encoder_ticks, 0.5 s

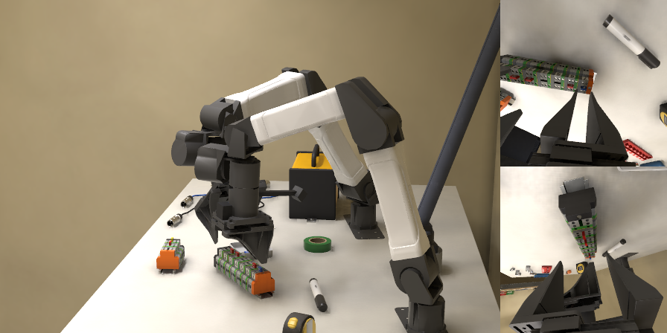R joints 34 35 68 67 50 -78, 391 18 91, -26 60 -76, -91 -42 -2, 75. L joints 29 17 94 66 92 52, 338 112 79, 6 0 -100, -39 92 -2, 22. Camera 434 1642 630, -5 -97 -24, -100 5 -1
2439,2449,2825,2813,2622,1163,75,2378,2246,3113,2801,3090,2639,22

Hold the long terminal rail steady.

2439,2449,2825,2813,2621,1163,75,2383,2262,3093,2822,3106,2683,22
